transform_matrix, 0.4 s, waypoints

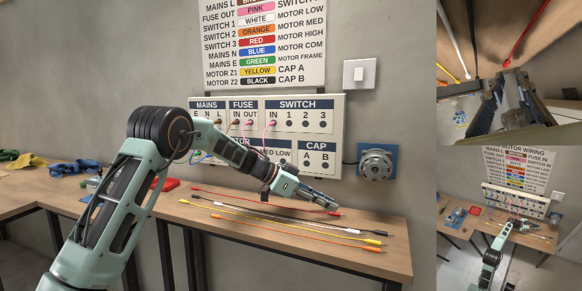R 707 -236 41, 39 -77 -50, 89 45 1, 24. Base. Camera -86 -352 412, 83 50 -23, 50 -86 -6
matrix: -0.221 0.894 0.390 0.707 0.453 0.449 -0.770 -0.236 -0.863 0.006 -0.505 0.041; gripper: 0.024
base: 0.000 0.000 0.000

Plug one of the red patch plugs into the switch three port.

matrix: -0.206 0.908 0.364 0.710 0.460 0.418 -0.783 -0.239 -0.863 0.006 -0.504 0.019
